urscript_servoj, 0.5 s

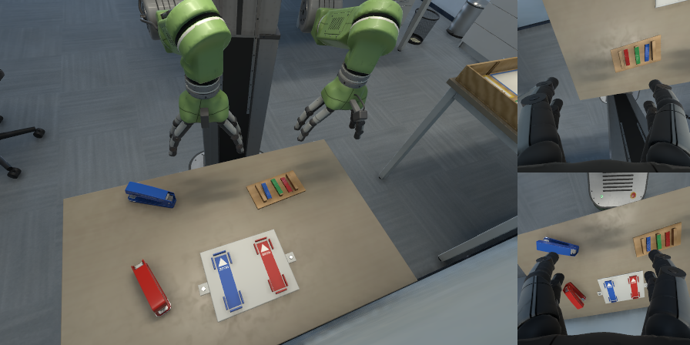R joints -16 -50 93 75 107 163 33, 373 -113 203, 0 0 -100, 0 100 0, 126, tips 18 -74 147, 18 74 147, -18 74 147, -18 -74 147. L joints -3 -62 94 85 110 160 -157, 343 187 202, 0 0 -100, 0 -100 0, 126, tips 18 74 147, 18 -74 147, -18 -74 147, -18 74 147. Torso joints 746. Base. Camera 782 -106 669, -56 17 -81, 15 98 11
servoj([-0.2744, -0.8705, 1.6243, 1.3018, 1.8697, 2.8367, 0.5730]) # right
rq_move(0) # right
set_thumb([0.018, -0.074, 0.147]) # right
set_index([0.018, 0.074, 0.147]) # right
set_middle([-0.018, 0.074, 0.147]) # right
set_ring([-0.018, -0.074, 0.147]) # right
servoj([-0.0531, -1.0826, 1.6396, 1.4842, 1.9142, 2.7873, -2.7448]) # left
rq_move(0) # left
set_thumb([0.018, 0.074, 0.147]) # left
set_index([0.018, -0.074, 0.147]) # left
set_middle([-0.018, -0.074, 0.147]) # left
set_ring([-0.018, 0.074, 0.147]) # left
set_torso([0.746])
set_base([0.000, 0.000, 0.0000])

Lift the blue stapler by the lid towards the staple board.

servoj([-0.2765, -0.8601, 1.6222, 1.2921, 1.8692, 2.8368, 0.5749]) # right
servoj([-0.0482, -1.0743, 1.6387, 1.4755, 1.9165, 2.7855, -2.7477]) # left
set_base([-0.001, 0.000, 0.0003])
